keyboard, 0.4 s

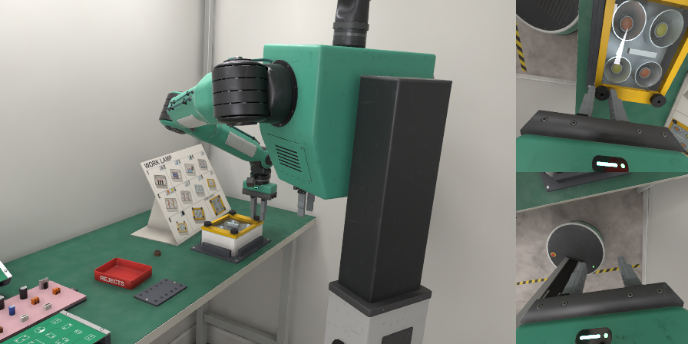R 175 455 1362, 0 100 0, 49 0 87, 56. L 32 538 1515, 0 100 0, -86 0 52, 24. Base. Camera 635, 1 24 97, 100 -6 0

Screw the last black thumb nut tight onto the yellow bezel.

L> f3 q46 z10
